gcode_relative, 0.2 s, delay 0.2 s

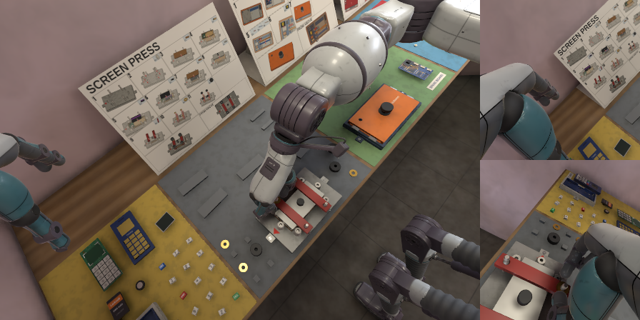R 523 278 46, -10 -8 -99, 1 100 -8, 12, tips 25 35 134, 26 79 135, 9 54 87. L 704 582 326, 0 0 -100, -95 30 0, 119, tips 21 14 152, 30 -130 154, 6 -130 154. Camera 395 442 648, 41 -26 -88, -68 -72 -10

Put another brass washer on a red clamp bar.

T1 G91 G1 X0.1 Y-0.1 Z14.0 A0.0 B0.0 C0.5 S12.7
T1 M100 (thumb) 0.0 -1.1 0.0
T1 M100 (middle) -1.0 -0.1 1.0
